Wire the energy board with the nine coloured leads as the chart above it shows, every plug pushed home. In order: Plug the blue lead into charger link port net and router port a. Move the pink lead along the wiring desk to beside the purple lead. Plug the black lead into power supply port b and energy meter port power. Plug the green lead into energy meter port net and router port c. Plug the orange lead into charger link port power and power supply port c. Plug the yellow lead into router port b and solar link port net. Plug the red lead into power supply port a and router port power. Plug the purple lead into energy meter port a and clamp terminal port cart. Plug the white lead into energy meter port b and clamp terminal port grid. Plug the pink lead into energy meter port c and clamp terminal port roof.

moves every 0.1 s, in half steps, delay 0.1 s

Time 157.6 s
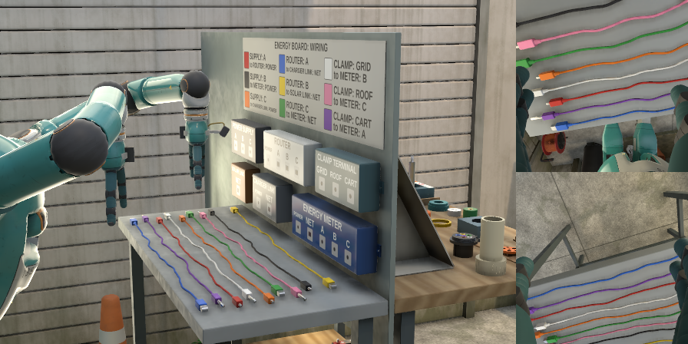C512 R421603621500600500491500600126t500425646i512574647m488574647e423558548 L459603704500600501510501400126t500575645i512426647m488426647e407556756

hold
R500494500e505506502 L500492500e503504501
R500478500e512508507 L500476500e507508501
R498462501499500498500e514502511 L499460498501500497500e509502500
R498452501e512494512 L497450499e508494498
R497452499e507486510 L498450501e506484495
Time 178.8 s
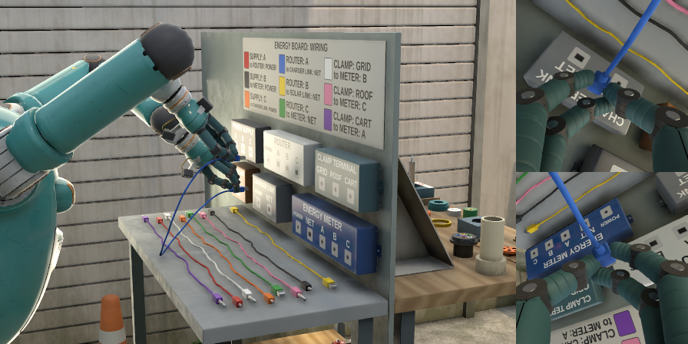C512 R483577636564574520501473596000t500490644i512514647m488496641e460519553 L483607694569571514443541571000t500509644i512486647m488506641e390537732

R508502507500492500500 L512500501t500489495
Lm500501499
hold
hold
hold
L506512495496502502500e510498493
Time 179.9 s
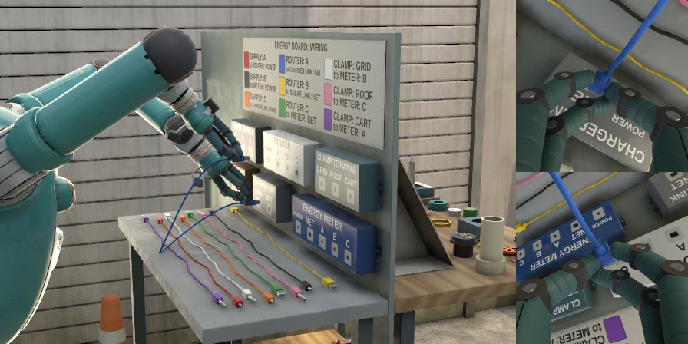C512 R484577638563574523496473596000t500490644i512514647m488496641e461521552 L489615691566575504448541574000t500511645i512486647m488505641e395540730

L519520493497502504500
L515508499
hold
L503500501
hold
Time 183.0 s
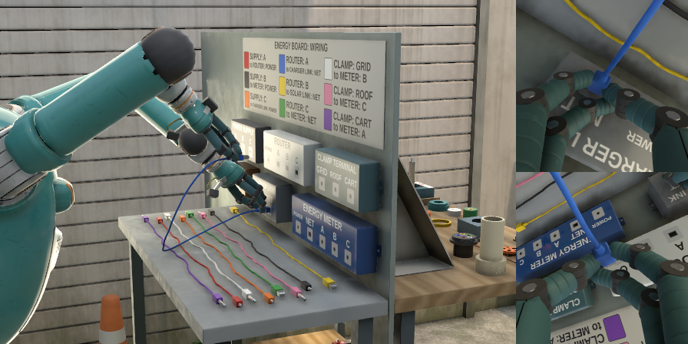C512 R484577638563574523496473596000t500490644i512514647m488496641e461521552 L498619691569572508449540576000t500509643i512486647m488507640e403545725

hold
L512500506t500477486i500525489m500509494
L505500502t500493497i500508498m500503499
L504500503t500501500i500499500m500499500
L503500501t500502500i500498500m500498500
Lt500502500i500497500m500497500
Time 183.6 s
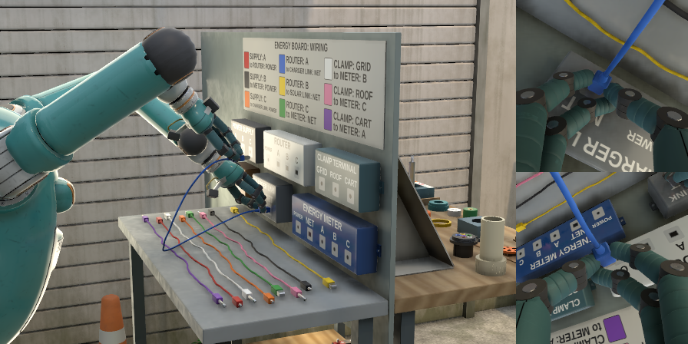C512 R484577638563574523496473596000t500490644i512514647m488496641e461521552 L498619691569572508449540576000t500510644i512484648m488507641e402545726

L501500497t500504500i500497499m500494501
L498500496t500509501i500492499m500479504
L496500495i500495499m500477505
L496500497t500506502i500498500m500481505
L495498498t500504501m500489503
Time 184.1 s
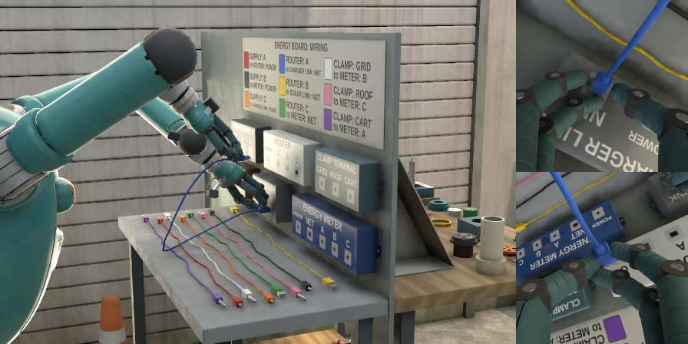C512 R484577638563574523496473596000t500490644i512514647m488496641e461521552 L498619691569572509449540576017t500519644i512478647m488491643e403545726

L490492498i500501500m500494502
L485486496
L476476491
L469466486m500499500
L467464487
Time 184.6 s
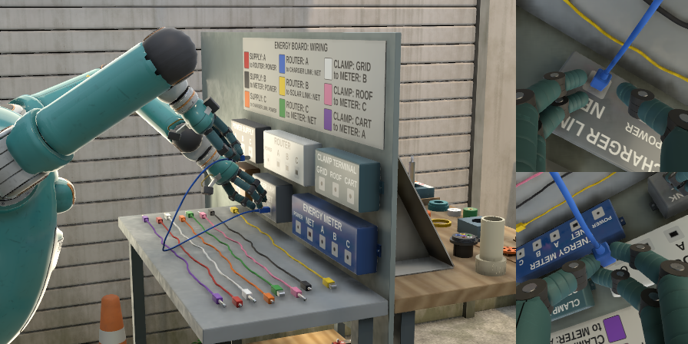C512 R484577638563574523496473596000t500490644i512514647m488496641e461521552 L494616689569571509449540576027t500523645i512478647m488479647e400543727

L470470488e479474503
L481484493
hold
hold
hold
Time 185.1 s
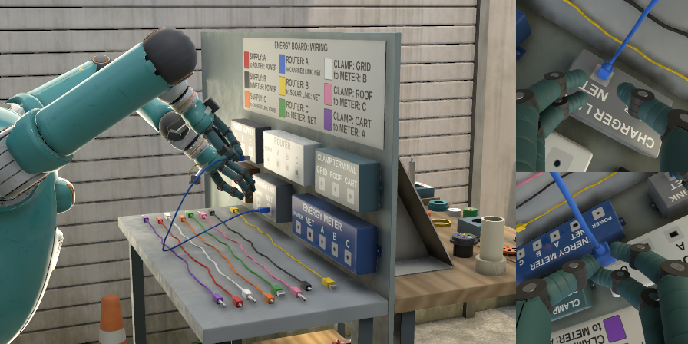C512 R484577638563574523496473596000t500490644i512514647m488496641e461521552 L488609687569571509449540576027t500523645i512478647m488479647e396538728

R497498517 L489490501
R495496536504498500500 L479478501501498502500
R494492558507496501500 L461462503504496503500
R500490571510496502500e500502551 L447450501506496504500
R517494567510496502500t500510496i500479490e502506541 L440442504507496506500
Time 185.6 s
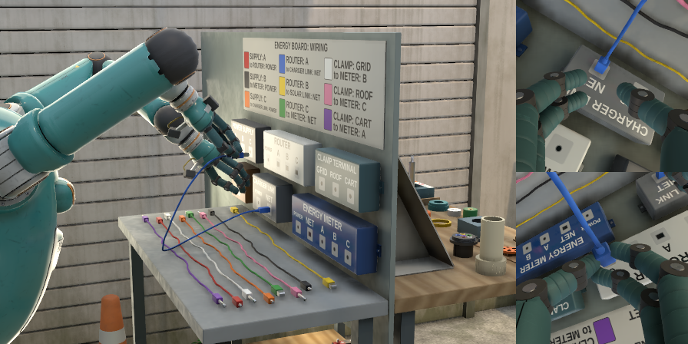C512 R484576645562574526495471595000t500490644i512514647m488496641e462521558 L483605687568572511447539575027t500523645i512478647m488479647e392535729

R534500553512496501500e508516525 L438442510507496506500
R548504539512496501500t500512495i500478490m500496499e512522512 L441450524507496506500
R550504531512496501500t500511495i500480491m500498499e512522503 L446458539507496506500
R542504522509496500500 L454468553507496506500
R528504513504498500500 L459476557506496504500
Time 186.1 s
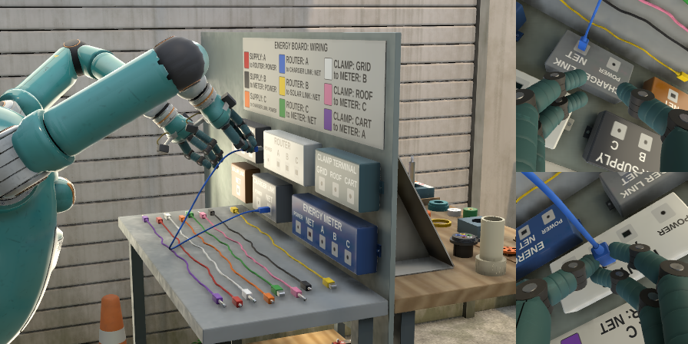C512 R493575659560572536492461592000t500489644i512514646m488496641e463525565 L467590693565574518443531576027t500523645i512478647m488479647e377527733

R512498507 L470482548505496502500
L482490531
L492494515
hold
L502500499501498502500
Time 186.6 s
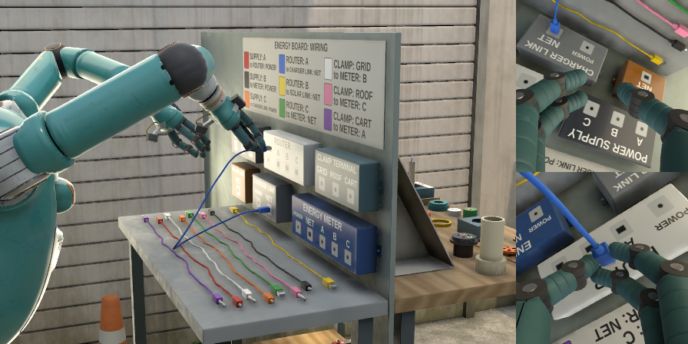C512 R497576662559571538491459591000t500489644i512514646m488496641e464527565 L460586704563574523441528576027t500523645i512478647m488479647e365530737

hold
L500500500500500500500
hold
hold
hold
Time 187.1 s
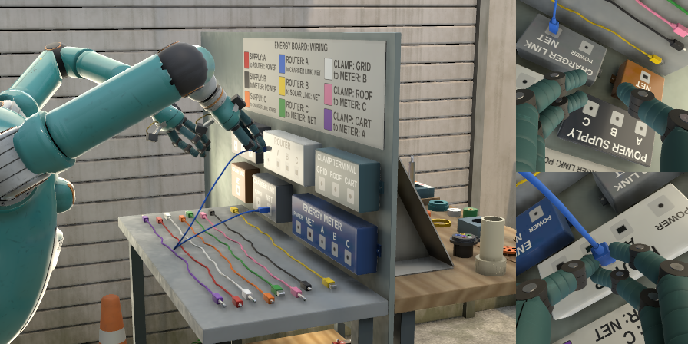C512 R497576661559571538491459591000t500489644i512514646m488496641e464527565 L460586704562575523440527575027t500523645i512478647m488479647e366530737

R502510510
R503524521497498499500
R503536530
R503540534496498497500
R505540533495498498500
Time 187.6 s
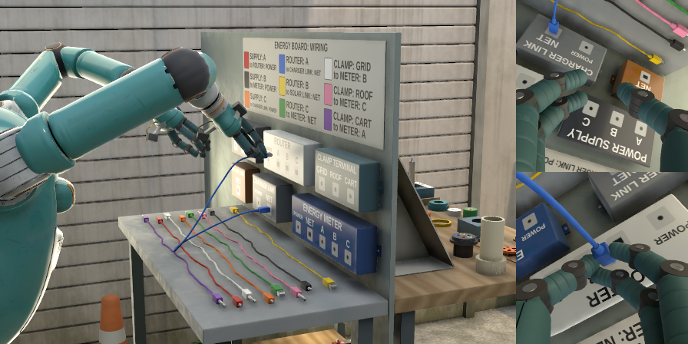C512 R497582666559571537490460591000t500489644i512514646m488496641e465530570 L460586704562575523440527575027t500523645i512478647m488479647e366530737

R507534530495498498500
R509520520
R510506511
R509500505
hold
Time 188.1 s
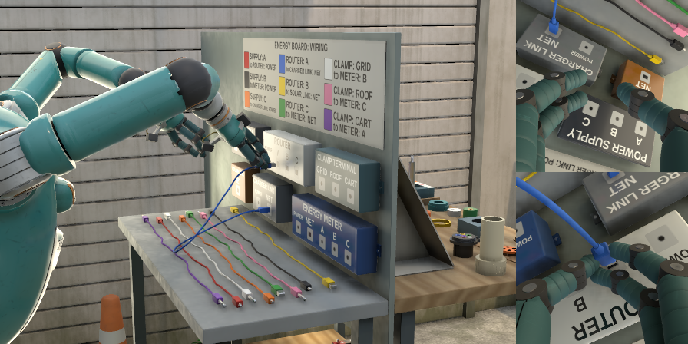C512 R500588672560572536489463592000t500489644i512514646m488496641e465534578 L460586704562575523440527575027t500523645i512478647m488479647e366530737

hold
hold
R503500501502502499500
R507500501502504499500
R508502503
R508502503
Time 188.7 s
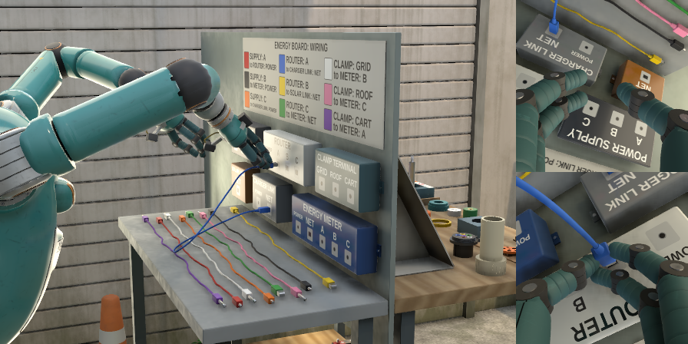C512 R501588672561571535490463592000t500489644i512514646m488496641e465535578 L460586704562575523440527575027t500523645i512478647m488479647e366530737

R508500503e499498503
R508500503e497496504
R510500502
R512502503t500516493i500478490m500495498
Rt500519490i500475488m500493496
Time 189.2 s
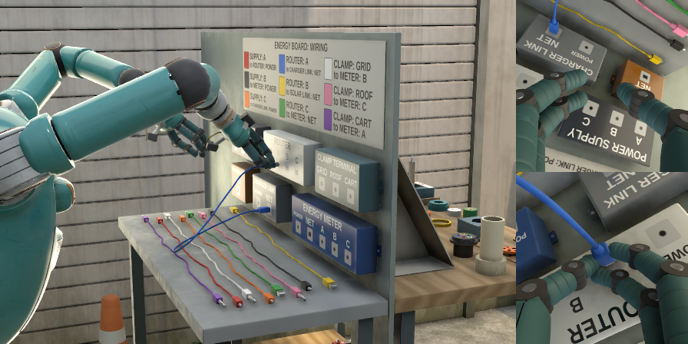C512 R502588673561571536490463592000t500489644i512513646m488496641e465534579 L459586704563575523440527575027t500523645i512478647m488479647e366529737

Rt500523488i500473486m500490495
Rt500526485i500470484m500489493
Rt500528482i500468481m500487491
R507502501t500530481i500466480m500486490
R510504502
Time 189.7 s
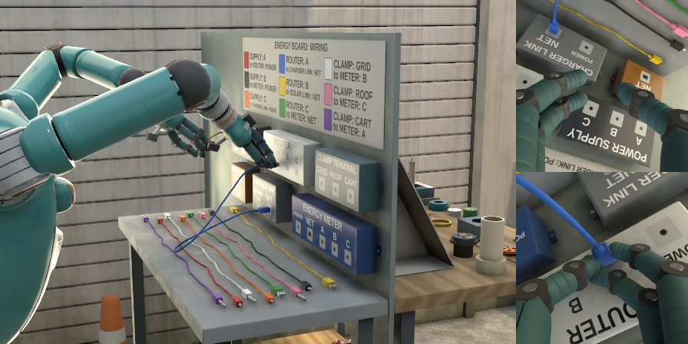C512 R503588673561571535490463592000t500490644i512514646m488493640e465535579 L460586704562575523440527575027t500523645i512478647m488479647e366529737

R512504503
R514504502
R517504503
R521504503
R521506503
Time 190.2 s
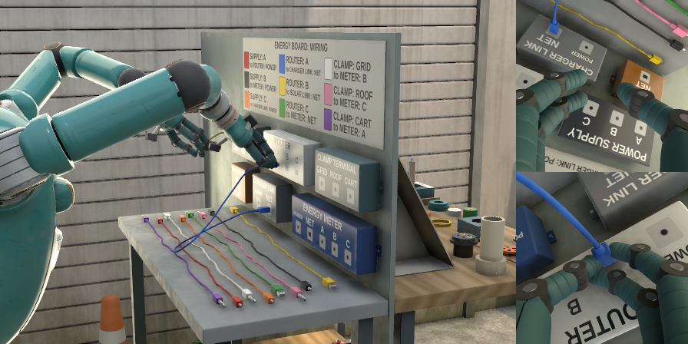C512 R504588674560571536490463592000t500490643i512514646m488493640e465535580 L459585704563574523440527575027t500523645i512478647m488479647e366529737

R522506505
R522506505
hold
Rt500531479i500469484
hold
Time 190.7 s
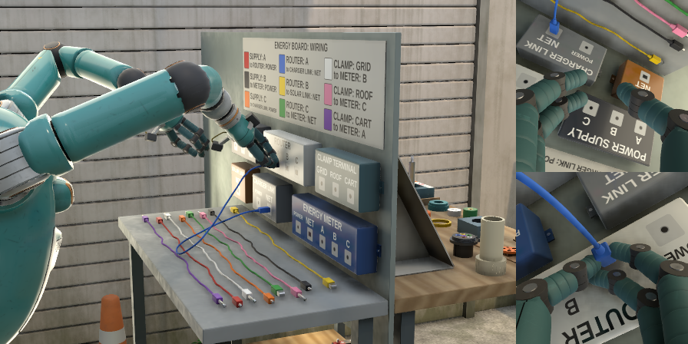C512 R505588674560571536490463592000t500491643i512514646m488493640e465536580 L459585704563574523440527575027t500523645i512478647m488479647e366529737

hold
R512504503t500523487i500477490m500491494
R504502503t500507497i500493498m500497498
R502500504t500499500i500501500m500501500
R502500504t500498500i500502500m500502500
R499502503t500497500i500503500m500503500
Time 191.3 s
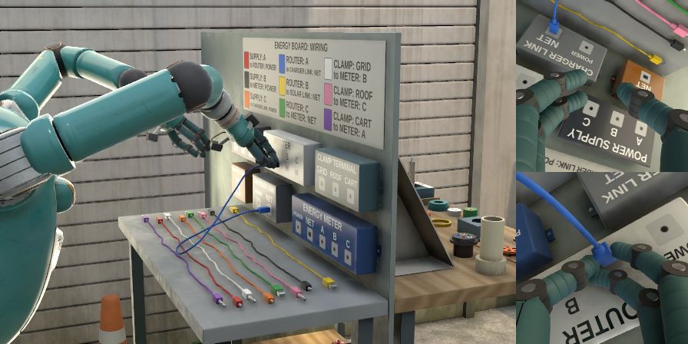C512 R505588674561571535490463592000t500489643i512516647m488494640e465536580 L460586704562575523440527575027t500523645i512478647m488479647e366529737

Rt500496500i500503500m500506501
R496500502t500492501i500507500m500521505
R495498503i500504500m500522506
R494498501t500494502i500502500m500522506
R495498498
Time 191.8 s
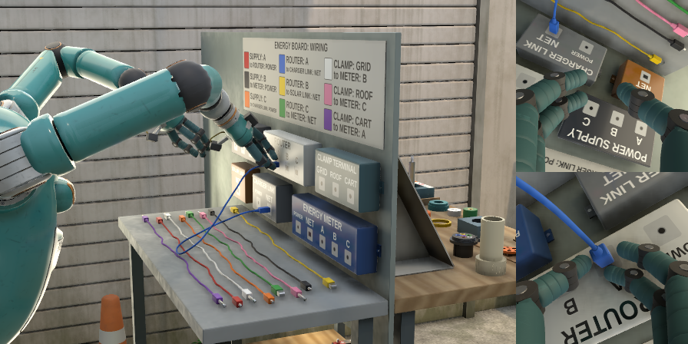C512 R504588675561571535490463592019t500481644i512522647m488512645e465535580 L460586704562575523440527575027t500523645i512478647m488479647e366529737

R491492495m500508502
R487486495t500499500m500506501
R478476491t500499500m500502500
R469468486
R467466487m500499500e489468485
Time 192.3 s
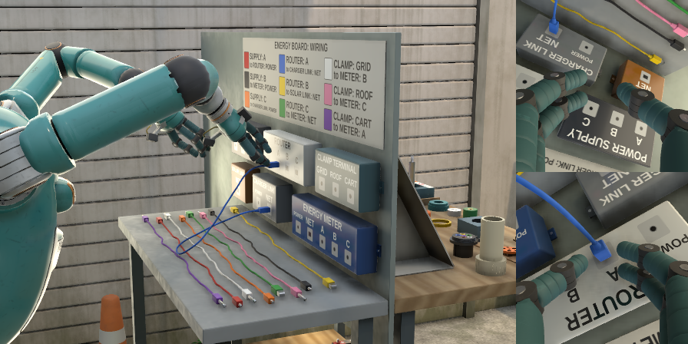C512 R500583673561571536490462592027t500478645i512522647m488523647e464533579 L460586704562575523440527575027t500523645i512478647m488479647e366529737

R471470490
R481482493
hold
R500500500
hold
